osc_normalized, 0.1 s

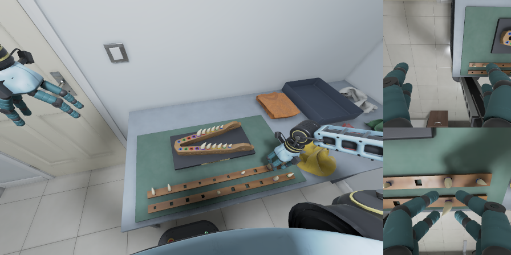R 307 -445 103, -7 0 -100, -2 -100 0, 24, tips 18 -20 131, 19 20 131, -19 20 131, -19 -20 131. L 469 300 430, 0 0 -100, 0 -100 0, 112, tips 19 66 131, 19 -66 131, -19 -66 131, -19 66 131. Base. Head -12 52. Camera 126 -17 711, 60 -13 -79, -21 -98 0

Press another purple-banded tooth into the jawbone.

[0.000, 0.000, 0.000, 0.000, 0.000, 0.000, 0.57, 0.000, 0.000, 0.000, 0.000, 0.000, 0.000, 0.000, 0.000, 0.000, 0.000, 0.000, 0.000, 0.000, 0.000, 0.000, 0.000, 0.000, 0.000, -1.00, 0.000, 0.000, 0.000, 0.000, 0.000, 0.000, 0.000, 0.000, 0.000, 0.000, 0.000, 0.000, 0.000, 0.000, 0.000, 0.000, 0.000]
